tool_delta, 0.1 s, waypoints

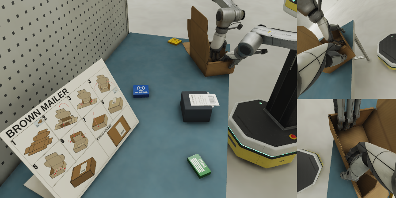R 424 658 1207, 39 83 40, -58 56 -59, 42, tips 14 20 134, 24 78 135, 7 79 135, -11 82 131. L 424 650 1006, 1 100 -2, 19 -2 -98, 15, tips 26 -86 118, 31 -117 130, 6 -118 139, -20 -115 132. Base. Camera 1540, 0 63 77, 100 0 0

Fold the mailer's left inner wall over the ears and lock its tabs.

R500505505501500499520t500501500i502522501m502520503r500500500 L499500501500500500485t502493494i499509502m500511502r502509502 B500500500
